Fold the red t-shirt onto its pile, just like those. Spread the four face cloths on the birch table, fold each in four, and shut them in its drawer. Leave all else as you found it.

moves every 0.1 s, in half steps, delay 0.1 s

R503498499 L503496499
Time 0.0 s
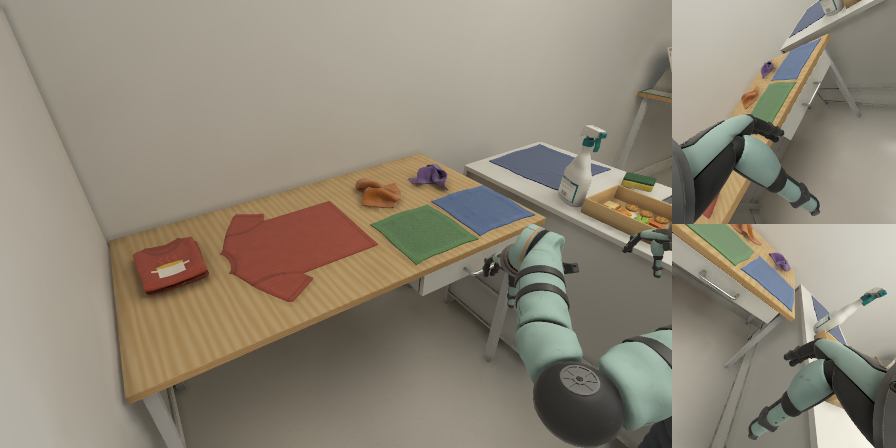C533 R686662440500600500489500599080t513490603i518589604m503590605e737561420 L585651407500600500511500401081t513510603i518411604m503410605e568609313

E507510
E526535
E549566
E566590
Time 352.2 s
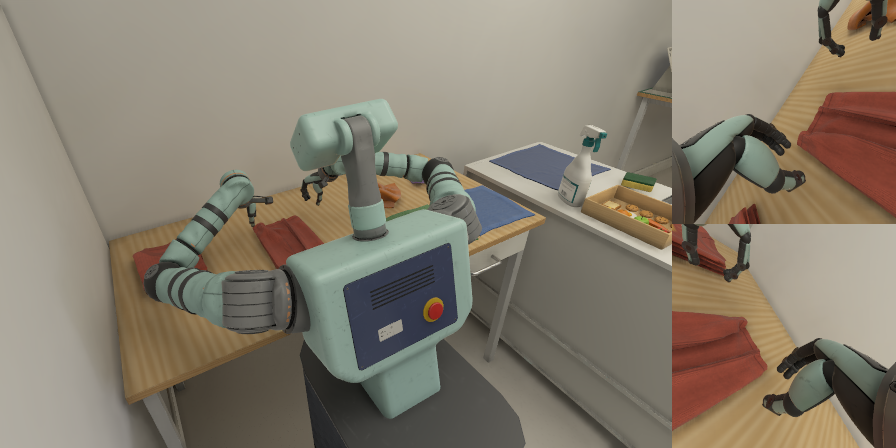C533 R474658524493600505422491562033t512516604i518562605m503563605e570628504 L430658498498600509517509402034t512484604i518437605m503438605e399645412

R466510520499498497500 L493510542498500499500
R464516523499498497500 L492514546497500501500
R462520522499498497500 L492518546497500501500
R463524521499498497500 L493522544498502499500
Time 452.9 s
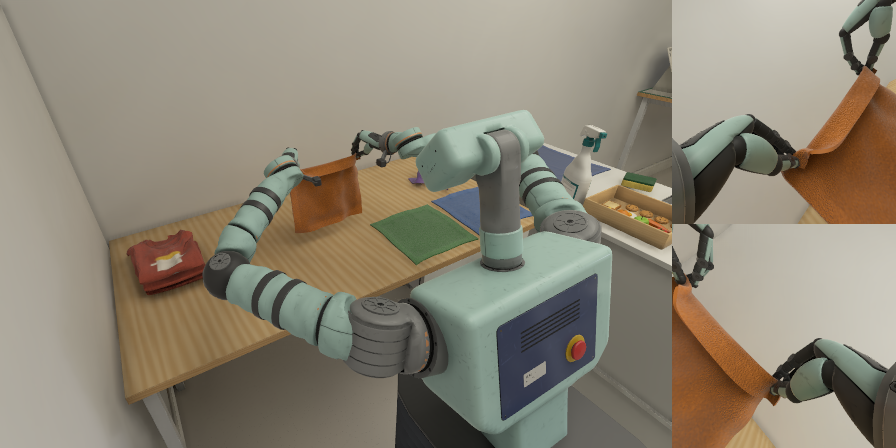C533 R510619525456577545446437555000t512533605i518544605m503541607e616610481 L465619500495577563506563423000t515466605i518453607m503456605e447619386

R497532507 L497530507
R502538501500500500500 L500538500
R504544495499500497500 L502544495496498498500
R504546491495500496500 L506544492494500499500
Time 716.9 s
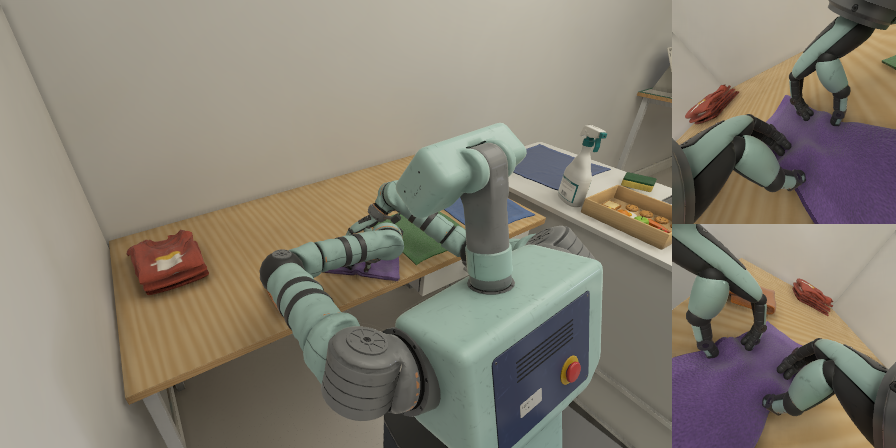C533 R511682484495596474400495500031t513517605i518560605m504561605e590666457 L509681465507596526588506454031t513483605i517440605m503439605e469629398

Ri500496500m500496500 Lt499495500m500505500
R501504498t500505500m500496501 Li500505500m500505500
Rt500505500i500496501m500496501 Lt500495500i500506500m500505500
Rt499505500m500496501 Lt500495500i500506500m500505500
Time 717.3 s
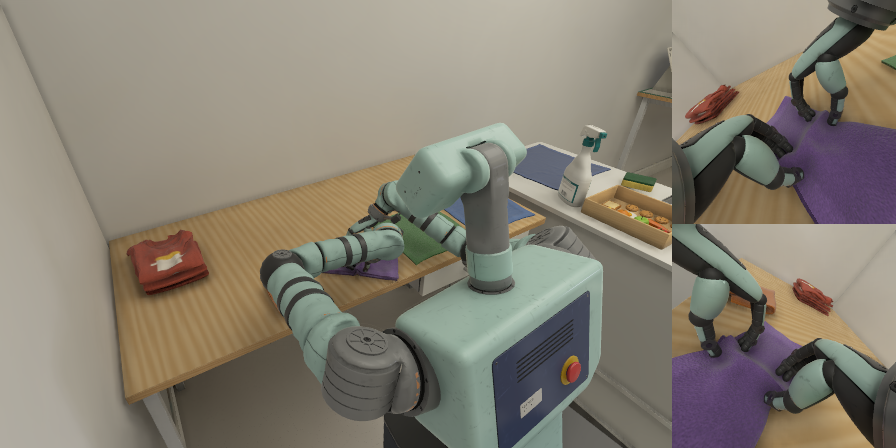C533 R511682484495596474400494500024t513521605i518556605m504558605e590666457 L509681465507596526588506454022t513479605i517445605m504444605e469629398

Rt499505500i500495500m500495500 Lt500495500i500506500m500505500
R501502498t499506500i500493500m499500500 Lt499494500i500506500m500505500
Rt500506500i500493500m500501500 Lt499494500i500507500m500505500
R501504498t500506499i500493499 Lt499493499i500507499m500505500
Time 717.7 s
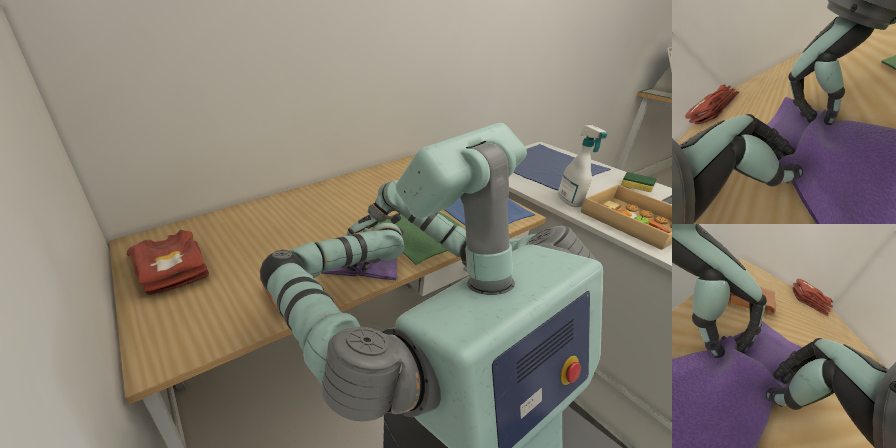C533 R510682484495596474400494499015t513526605i518551606m504555605e590666457 L509681465507596526588506454014t513476605i517451606m504449605e469629398

Rt500507499i500492499 Li500508499m500505500
Rt500507499i500492499 L499502497t499497499i500509498m500505500
Rt500503499i500495499 Lt499495499i500504499m500501500
R501502498t501517494i499488495m500495499 Lt501482494i499512495m500505497
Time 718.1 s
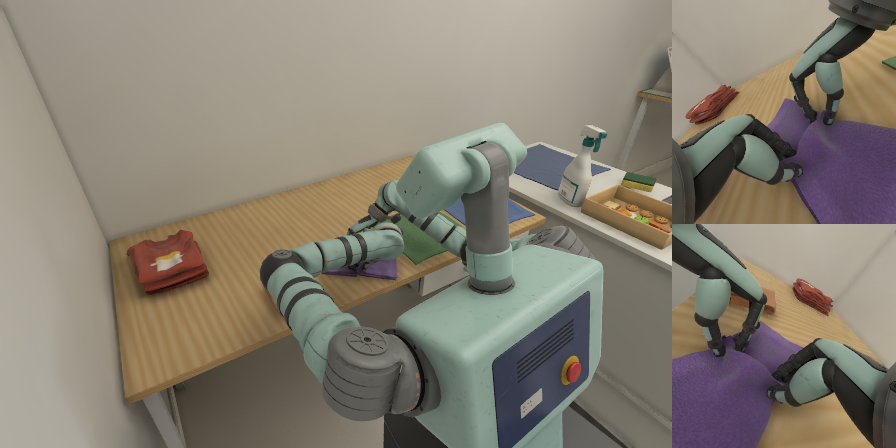C533 R511682484495596474400495500012t513527605i518548607m504556605e590666457 L509681465507596526588506454010t514476606i518455606m504452606e469629398

Rt502529487i498480490m500490497 Lt502469487i498519491m500509495
Rt504536480i498475486m500488495 L502500497t504461480i497524486m500512493
Rt504535481m500489496 L502500497i497523487m501510495
L501502498
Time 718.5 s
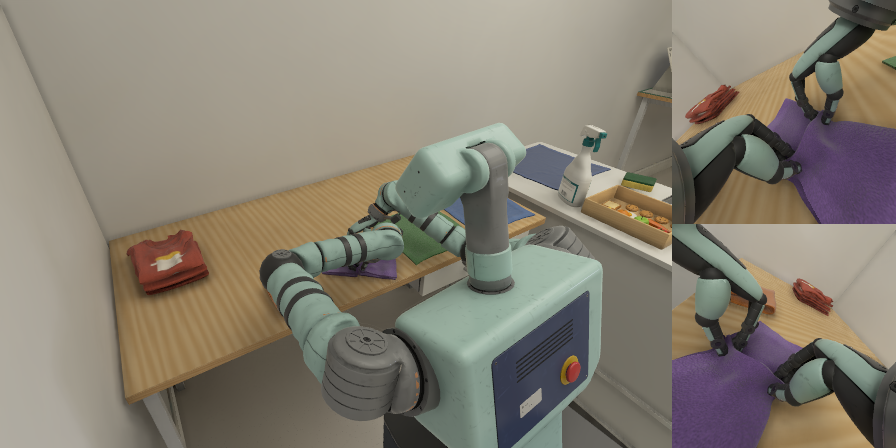C533 R511682484495596473400495500006t514530604i518547606m504552604e591666457 L509681465507596526588506454003t514472605i518456606m502456604e469629398

Lt503465481
Ri498475487 Lm500509495
hold
R501504498 L501502498t503465481
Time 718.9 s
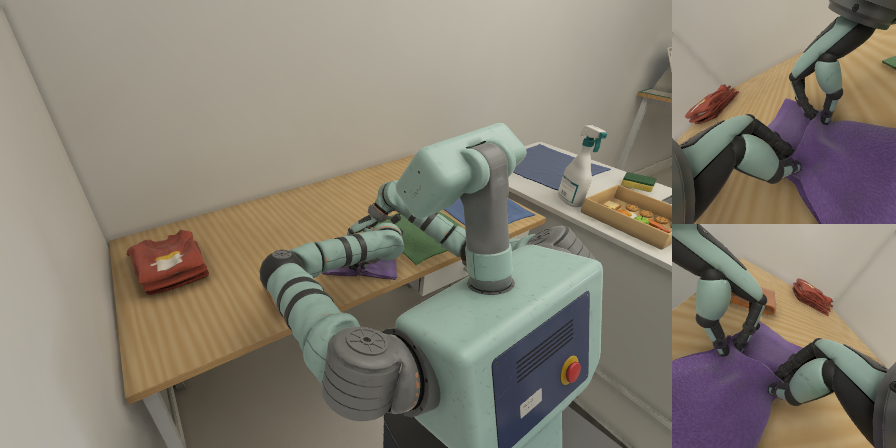C533 R511682484495596474400495500006t514531604i518547606m504552604e591666457 L509681465507596526588506454003t515471605i518456606m504455604e469629398

Rm500491496
R501502498 Lm501510495
hold
Ri497474486
hold
R501504498
Rt503534481 L501504498
hold
L501502498
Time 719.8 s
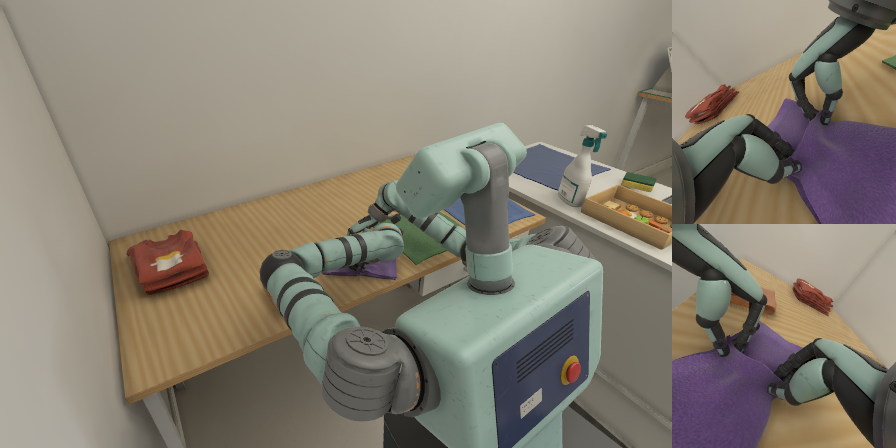C533 R511682484495596474400494500005t515531605i519547606m503551604e591666457 L509681465507596526588506454003t515471605i519456606m505456604e469629398

R500502500m501491497
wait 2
R501490498 L501490498
R503476499 L501476498
R504466498 L501466498
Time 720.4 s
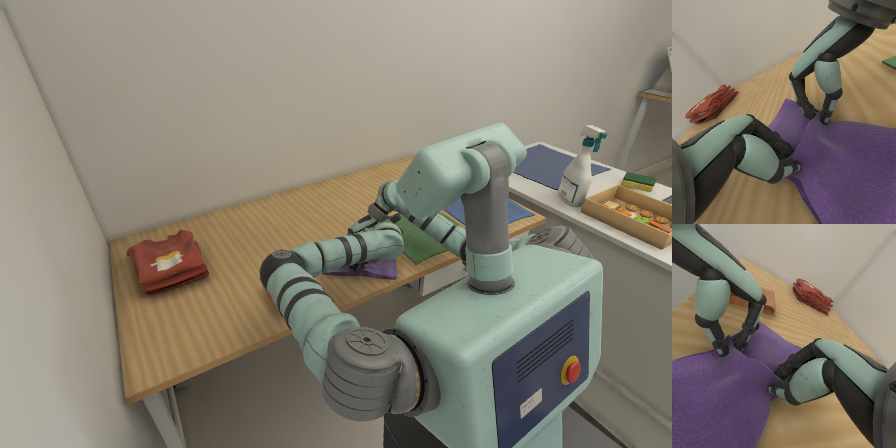C533 R510681484495596473400495500005t515531605i519547606m503550604e591666458 L509681465508596526588505454003t515471605i519456606m505456604e469628398

R503460495t503534481 L503460495
R502458494501498498500 L502458494499500497500
R502458494499498497500 L501458496
R502458494499500497500 L500460493499500497500
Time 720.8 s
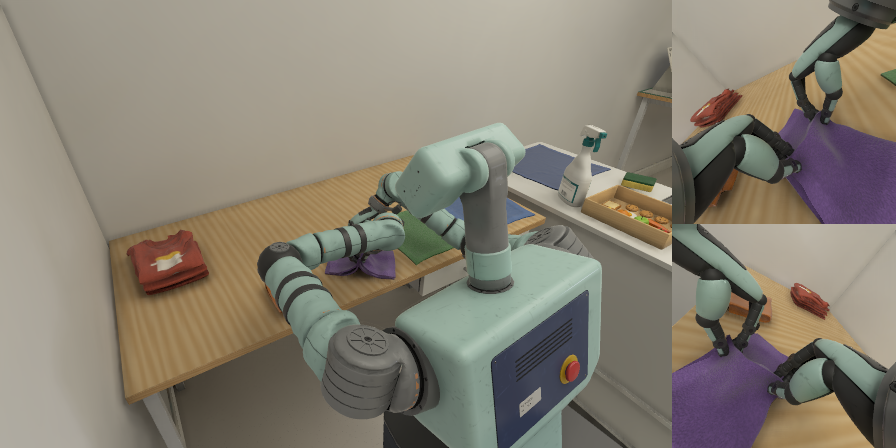C533 R511673484496596474400495499004t515531605i519547606m503549604e591662460 L510673465508596526589505454003t515471605i518456606m505456604e468623398

R502456494499502497500 L500458493498500496500
R503456488499506494500 L498456489498506496500
R504454479499510494500 L495454482499512494500
R506454470497516493500e504484508 L491454474499518494500
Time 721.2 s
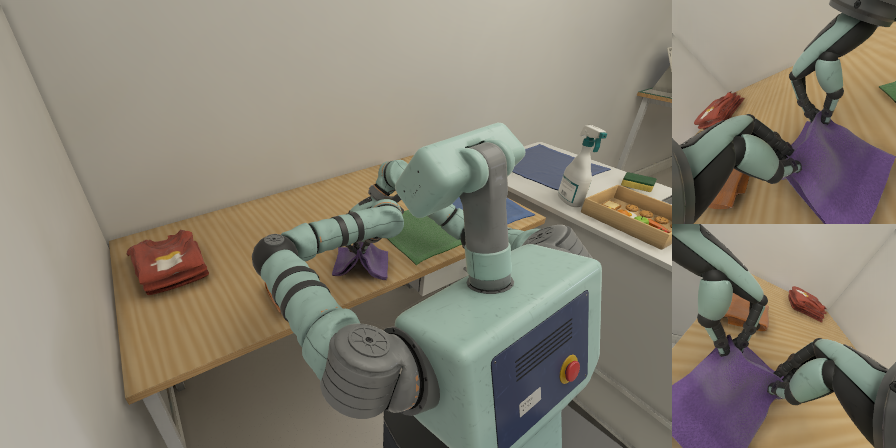C533 R512664483498596473400498501004t515531605i519547606m503549604e591656463 L510664464511596524588502452003t515472605i518456606m505456604e466618397

R506454466497522493500i497473487 L488456468497522493500
R505460460497526493500 L487460465497524491500
R506466458496526492500i497473486m501492496 L486466464497526491500t502464481
R506476458494524491500t504535481i497473486 L483476465496526492500
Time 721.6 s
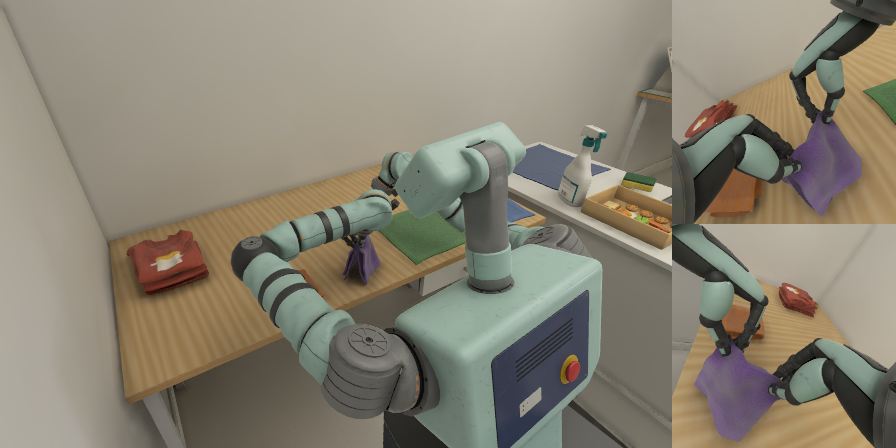C533 R513655476498596472402503518004t513531605i518546607m503549604e595652466 L508655458520596520579496439003t515472605i518456606m505457604e457615390

R503486456496524492500 L483486465494524494500i496525486
R499490454496522495500 L481492463494522494500
R498492453494522494500m500491496 L479492462496522495500
R496492449494522494500e493490503 L479492460496524495500
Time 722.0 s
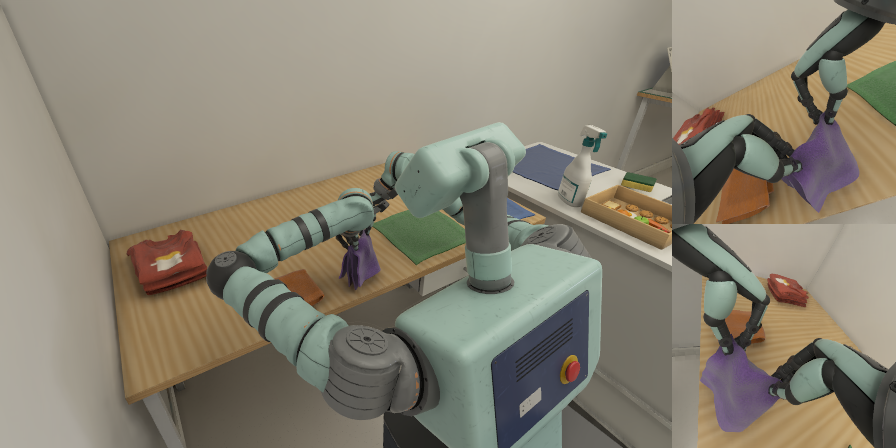C533 R514652467498595469407509535004t513531605i518546606m504550604e598649468 L504652450528595512566490425002t516471605i518456606m505457604e448617381

R495494446494522494500e491490503 L479494460494524494500
R498494448494522494500t505536480e492486504 L483496460494522494500
R503494452494522494500 L491496463494522494500
R511496452493520496500 L501496467493520493500
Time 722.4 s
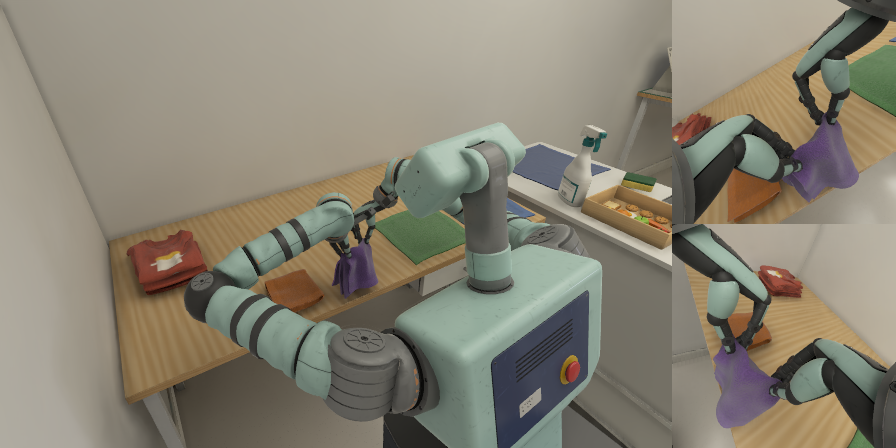C533 R513651455496594466415515551004t512531605i518545606m504550604e597645469 L499651441534594504551486415002t516471605i518456606m505457603e441620371

R519498453492518494500 L508498467492518494500
R525502452490518493500 L514502464490518493500
R530506448488518492500 L521508461488520492500
R530510451488518492500e509490504 L523512462490518493500
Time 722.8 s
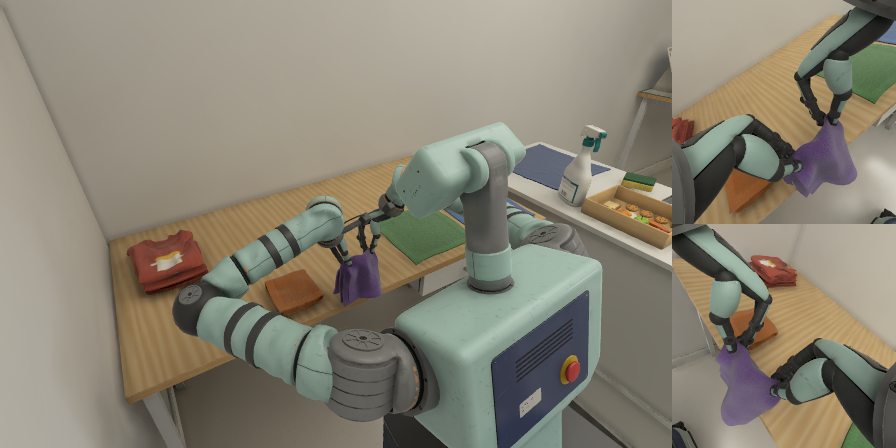C533 R516651445495592462424521562003t511532605i518545606m504550604e598640470 L501651433538592493537478410002t517472605i518457606m505458603e438621366

R527514456490514493500e506500502 L521514466490514493500
R518518469493508496500 L515518474493508496500
R511520481495504497500 L508520484497504498500
R505524489 L506524492e502530497
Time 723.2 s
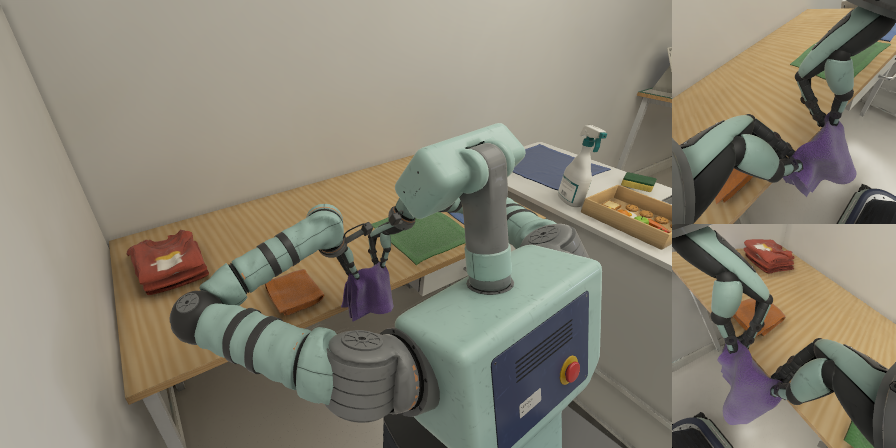C533 R522655435494590456433529568003t510532605i518545606m504550604e601638471 L505655425541590483526471408002t517472605i518457606m505458603e437624364

R504528493 L503530495498502499500
R503534495 L503534495
R502536497 L502536497
R501534498 L501534498
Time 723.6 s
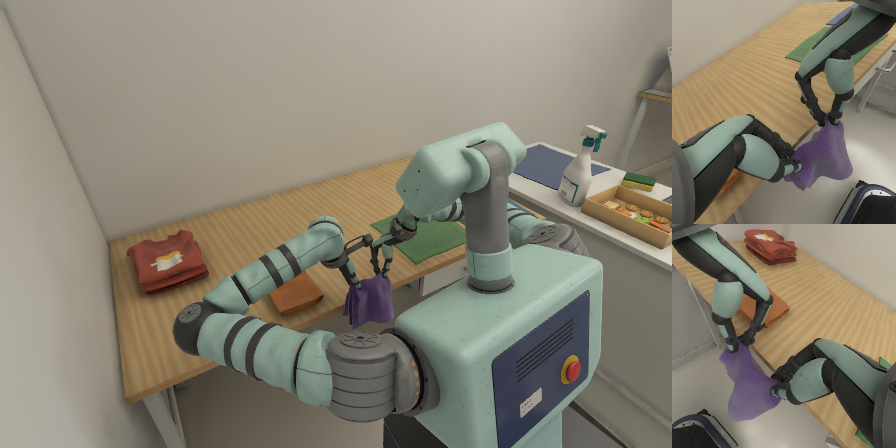C533 R522662434495589455433531568003t510532605i518545606m504550604e602643469 L506662424541589481524469408002t517472605i518457606m505458603e437630363

R501530498e503538488 L501530498
R501516498 L501516498
L501502498
hold
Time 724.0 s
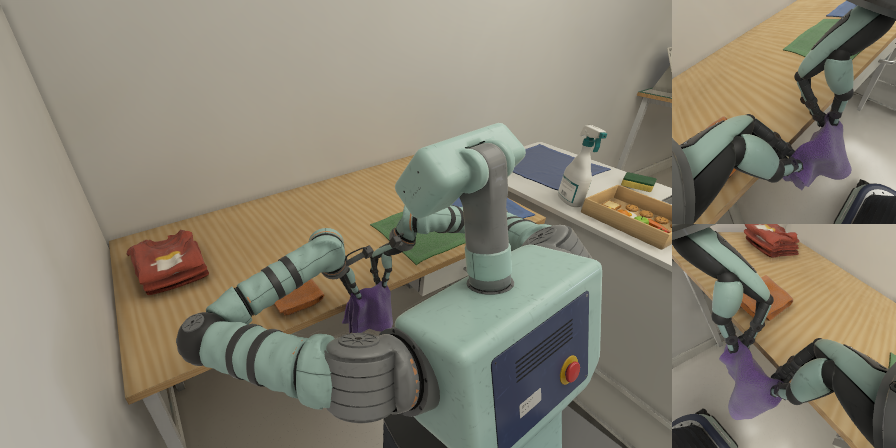C533 R522669434495589455433531568003t510532605i518545606m504550604e603650467 L506669424541589481524469408002t517472605i518457606m505458603e438635362

hold
hold
R501498498
hold
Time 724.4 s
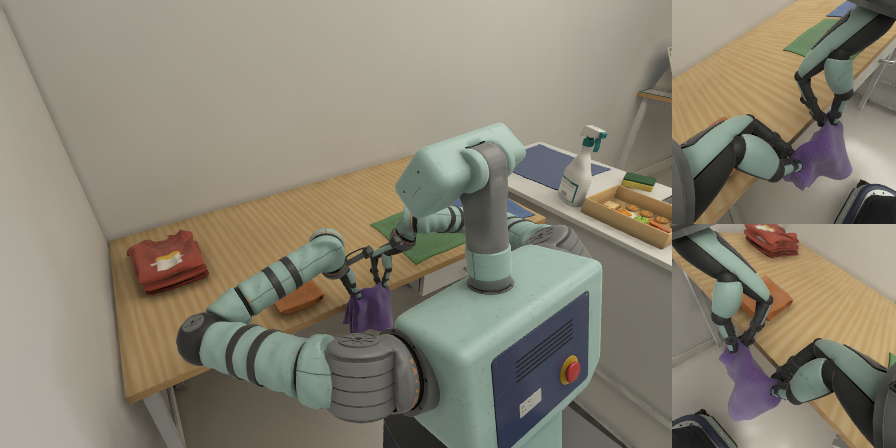C533 R523669434495589455433530568003t510532605i518545606m504550604e603650467 L506669424541589481524469408002t517472605i518457606m505458603e438635362

hold
hold
hold
hold
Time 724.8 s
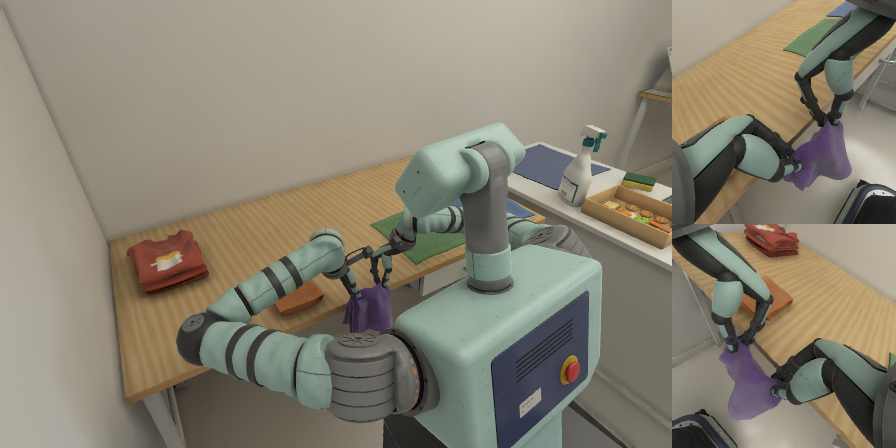C533 R523669434495589455433531568003t510532605i518545606m504550604e603650467 L506669424541589481524469408002t517472605i518457606m505458603e438635362

hold
hold
hold
hold
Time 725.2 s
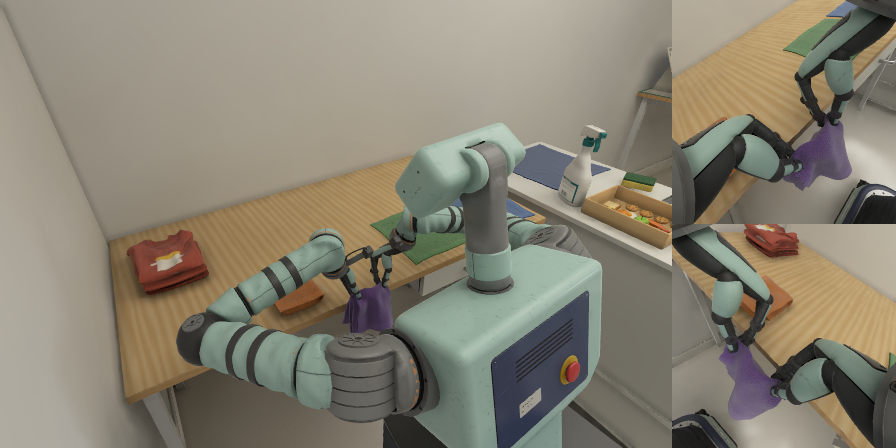C533 R523669434495589455433531568003t510532605i518545606m504550604e603650467 L506669424541589481524469408002t517472605i518457606m505458603e438635362

hold
hold
hold
hold
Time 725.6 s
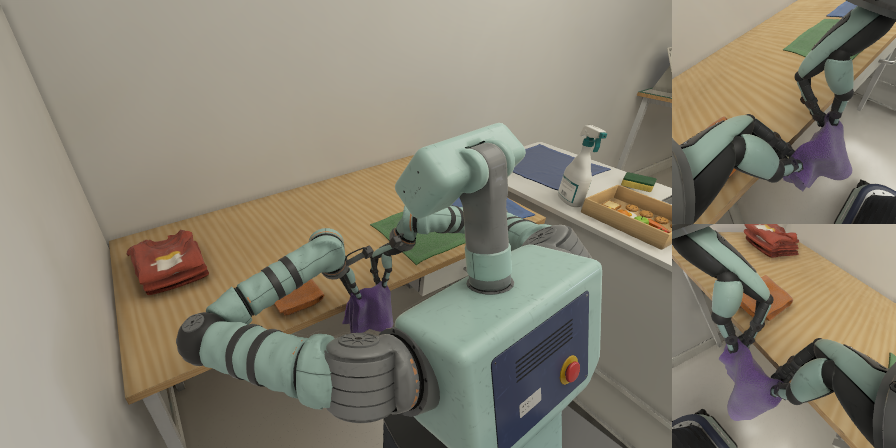C533 R523669434495589455433531568003t510532605i518545606m504550604e603650467 L506669424541589481524469408002t517472605i518457606m505458603e438635362

hold
hold
R503496499500502500500 L499498497501498503500
R504496501503506499500 L498496496501496503500
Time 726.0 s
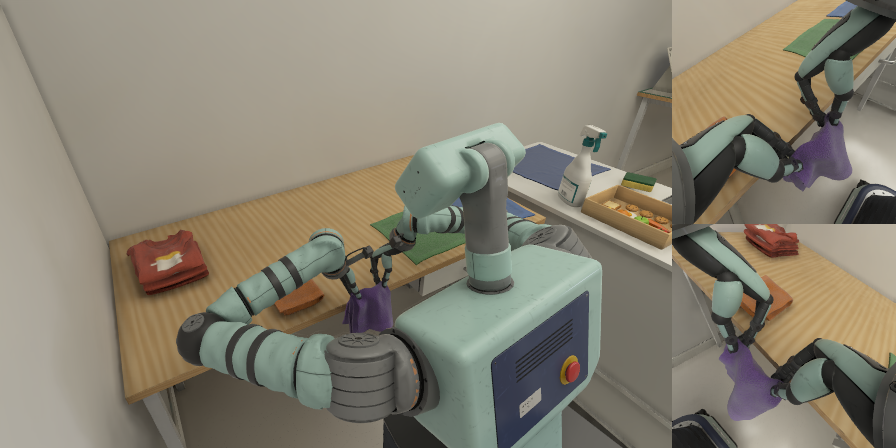C533 R523669434495589455433531568003t510532605i518545606m504550604e603650467 L506669424541589481524469408002t517472605i518457606m505458603e438635362

R506496499503506499500 L498496496499494502500
R506496499501506498500 L496496495499494502500
R504496501501506498500 L496496495501494503500
R504496501501506498500 L498498496501494503500
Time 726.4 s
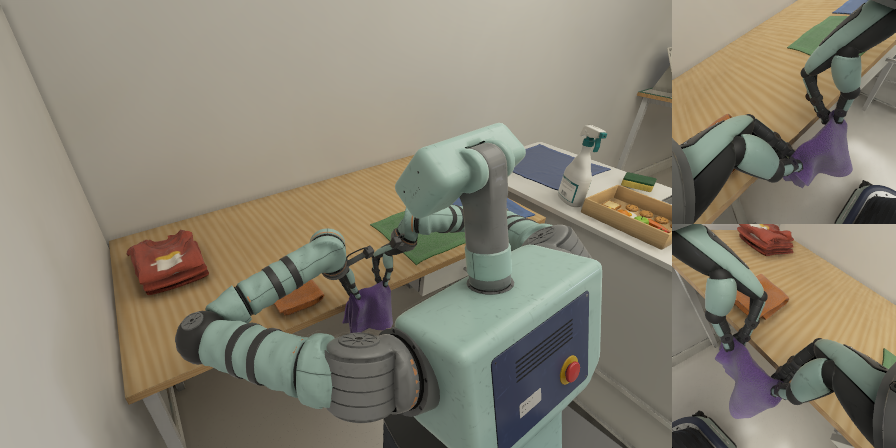C533 R523669434494590456437530571003t510532605i518545606m504550604e604648468 L505668424541590483528470409002t517472605i518457606m505458603e437634362

R506498499 L498498496
hold
hold
hold
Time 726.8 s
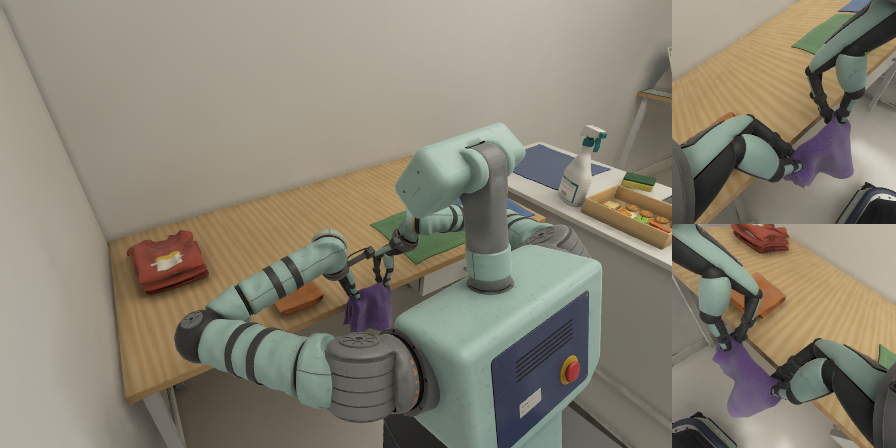C533 R524669434493590457439530573003t510532604i519545606m504550604e604647468 L505669423540590484531470410002t517472605i518457606m505458603e437633362

hold
hold
hold
hold
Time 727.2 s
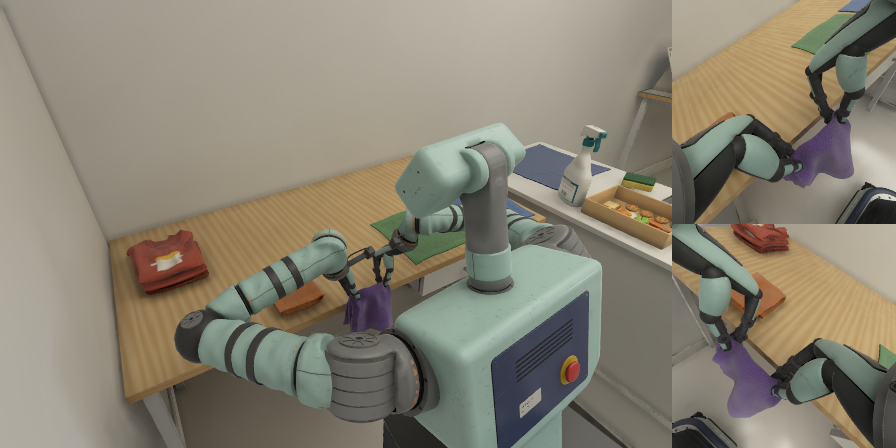C533 R524669434493590457439530573003t510532604i519545606m504550604e604647468 L505669423540590484531470410002t517472605i518457606m505458603e437633362

R497502508498496499500 L496504507497504498500
R491508518496492499500 L492510516496508495500
R487514523494492498500 L487512523496508495500
R483514525494492498500 L485514526496508495500
